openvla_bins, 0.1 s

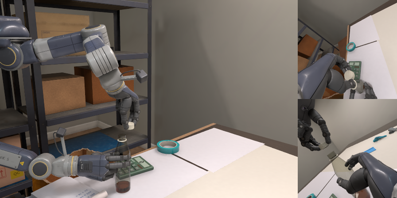R -92 197 816, 71 7 71, 71 -4 -70, 40, tips 27 23 123, 23 80 126, 6 76 125, -10 43 56, -22 42 51. L -63 78 793, 0 97 24, -40 22 -89, 23, tips 15 -28 124, 24 -66 125, 5 -66 124, -10 -42 56, -22 -42 51. Camera 499, 0 -97 -24

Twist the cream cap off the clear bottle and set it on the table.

128 128 128 128 128 128 104 129 121 129 128 132 128 128 132 129 128 128 128 128 128 128 142 127 130 128 159 136 21 128 128 128 128 128 128 128 128 128 128 128 128 128 128 128
